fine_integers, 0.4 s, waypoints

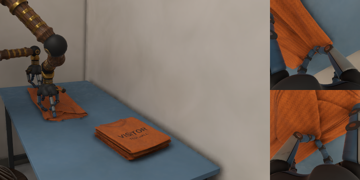R 416 -141 819, 1 3 -100, -99 17 0, 9, tips 0 -13 175, 140 0 163, 0 15 176, -143 0 160. L 524 309 838, 0 0 -100, -99 17 0, 0, tips 0 6 176, 146 0 157, 0 -13 176, -145 0 159. Base. Camera -290 -1683 1489, 66 69 -30, 74 -67 7
41554,-14080,81863,-20082,23824,286,885,0,-1326,17500,14005,2,16279,-21,1519,17635,-14251,3,16027,52381,30914,83808,-20214,24006,28,0,0,595,17606,14560,0,15728,10,-1293,17615,-14455,1,15895,0,0,0

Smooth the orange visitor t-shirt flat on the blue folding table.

41559,-14128,81509,-20090,23840,314,1761,0,-1820,17847,14397,2,15939,-14,1780,17794,-14274,3,16007,51638,30980,82675,-20212,24007,-2,0,0,-720,16731,14567,0,15719,16,167,16726,-14645,1,15761,-3,-4,-2
